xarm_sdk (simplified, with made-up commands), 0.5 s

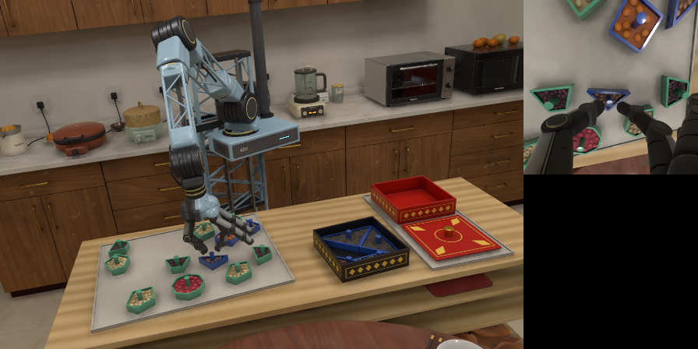R 596 -436 75, 6 8 -100, 53 85 10, 20, tips 0 -23 176, 30 124 157, 0 21 178, -30 125 157. Base. Camera 1674 -870 782, -79 47 -39, 54 84 -9
arm.set_servo_cartesian([595.8, -436.2, 75.3, 174.3, 0.4, 148.1])
arm.set_gripper_position(113)
arm.move_thumb(0.0, -22.9, 175.7)
arm.move_index(30.3, 124.4, 157.2)
arm.move_middle(0.0, 20.6, 178.0)
arm.move_ring(-30.3, 124.5, 156.8)
base.move(0.0, 0.0, 0.0)

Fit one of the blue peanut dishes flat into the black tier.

arm.set_servo_cartesian([596.0, -436.7, 56.1, 174.4, 0.4, 148.0])
arm.set_gripper_position(112)
arm.move_thumb(0.0, -22.4, 175.6)
arm.move_index(30.3, 123.7, 157.8)
arm.move_middle(0.0, 20.2, 178.0)
arm.move_ring(-30.3, 124.6, 156.8)
